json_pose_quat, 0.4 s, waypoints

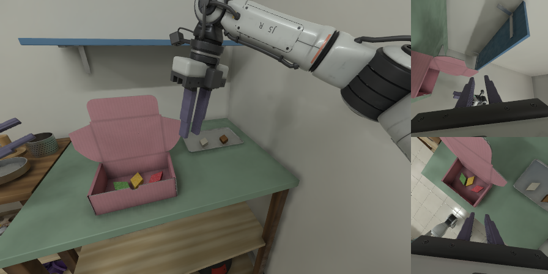R 544 -104 207, 7 21 -98, 51 -85 -15, 30. L 602 266 232, 54 -80 26, 26 45 85, 30. Base. Head -17 28. Camera 157 -26 397, 84 -26 -47, -29 -96 0
{"right": {"position": [0.544, -0.104, 0.207], "rotation": [0.093, -0.959, -0.259, -0.060], "gripper": 0.030}, "left": {"position": [0.602, 0.266, 0.232], "rotation": [0.791, 0.522, 0.315, 0.044], "gripper": 0.030}, "base": [0.000, 0.000, 0.000], "head": [-0.296, 0.488]}

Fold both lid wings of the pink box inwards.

{"right": {"position": [0.589, -0.105, 0.216], "rotation": [0.133, -0.908, -0.371, -0.145]}, "left": {"position": [0.617, 0.253, 0.233], "rotation": [0.689, 0.688, 0.060, 0.222]}}
